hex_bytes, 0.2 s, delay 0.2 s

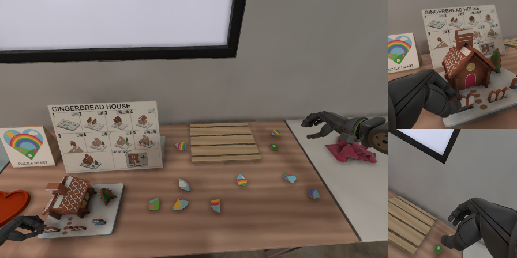R 380 401 378, -27 92 28, -3 -30 95, 29, tips 12 18 105, 18 61 106, 3 60 105, -10 61 102, -23 62 92. L -523 644 145, 56 82 15, 15 8 -99, 3, tips 13 -29 104, 18 -43 106, 4 -45 104, -10 -39 102, -23 -41 92. Base. Camera 704, 0 72 69, 100 0 0

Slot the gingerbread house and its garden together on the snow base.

800800800800800800A288008008008008008008008008008008008008008008007E580882B81A812806FFF800800800800800800800800800800800800800800800800800800
